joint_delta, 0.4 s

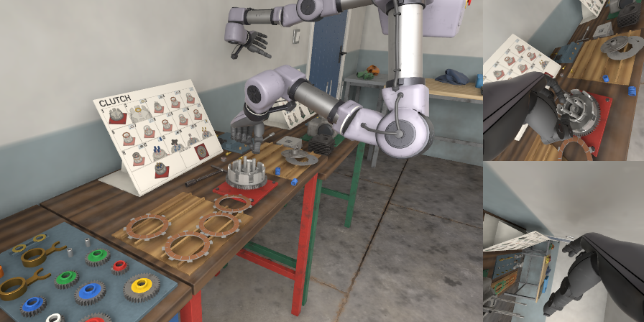R joints 71 -4 17 104 97 -152, 643 -364 338, -59 -67 -45, 68 -71 16, 96, tips 15 -12 123, 26 105 124, 5 106 125, -16 106 122, -40 102 103. L joints -21 16 130 31 -76 -26, 336 259 135, -2 2 -100, -80 60 3, 12, tips 16 -27 108, 23 -66 109, 5 -43 75, -11 -40 66, -27 -38 60. Torso joints 599. Base. Camera -110 1019 492, 49 -77 -40, -84 -54 2

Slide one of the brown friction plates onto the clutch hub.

R503500493500499503500t500500500 L519552401411599714499t500500500i500500500m500500500r500501499l500499500
